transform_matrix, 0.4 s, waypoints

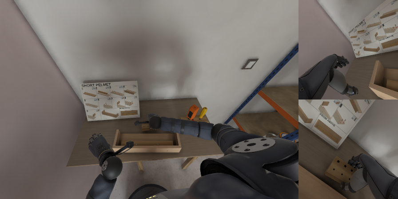R 499 -211 906, 0 0 -100, 94 -33 0, 56, tips 14 11 125, 21 82 126, 4 83 125, -12 83 122, -27 86 110. L 437 99 1012, 40 15 -91, -85 -31 -42, 81, tips 15 1 124, 21 -95 126, 4 -95 126, -12 -96 122, -28 -96 107. Base. Camera 124 -33 1604, 63 -28 -72, -41 -91 0
right matrix: 0.331 0.944 0.003 0.499 0.944 -0.331 0.004 -0.211 0.004 0.001 -1.000 0.906; gripper: 0.056; thumb: 0.014 0.011 0.125; index: 0.021 0.082 0.126; middle: 0.004 0.083 0.125; ring: -0.012 0.083 0.122; little: -0.027 0.086 0.110
left matrix: 0.346 -0.851 0.396 0.437 -0.938 -0.313 0.147 0.099 -0.001 -0.422 -0.906 1.012; gripper: 0.081; thumb: 0.015 0.001 0.124; index: 0.021 -0.095 0.126; middle: 0.004 -0.095 0.126; ring: -0.012 -0.096 0.122; little: -0.028 -0.096 0.107
base: 0.000 0.000 0.000

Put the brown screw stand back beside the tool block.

right matrix: 0.331 0.944 0.003 0.500 0.944 -0.331 0.003 -0.212 0.004 0.002 -1.000 0.925; gripper: 0.040; thumb: 0.016 0.035 0.121; index: 0.021 0.069 0.125; middle: 0.004 0.077 0.124; ring: -0.012 0.080 0.122; little: -0.027 0.087 0.110
left matrix: 0.346 -0.850 0.396 0.437 -0.938 -0.313 0.147 0.099 -0.001 -0.423 -0.906 1.012; gripper: 0.082; little: -0.027 -0.096 0.107
base: 0.000 0.000 -0.001
